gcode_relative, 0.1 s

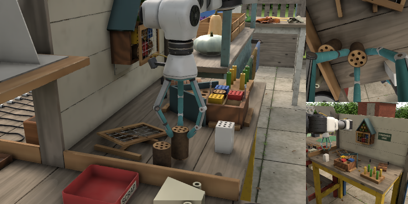R 595 15 939, 0 0 -100, -94 -33 0, 39, tips 0 -25 199, 23 14 199, -22 13 199. Base. Camera 738 821 1310, -9 -94 -34, -99 10 -2

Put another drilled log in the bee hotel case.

G91 G1 X-5.5 Y-7.1 Z20.1 A0.0 B0.0 C0.0 S24.6
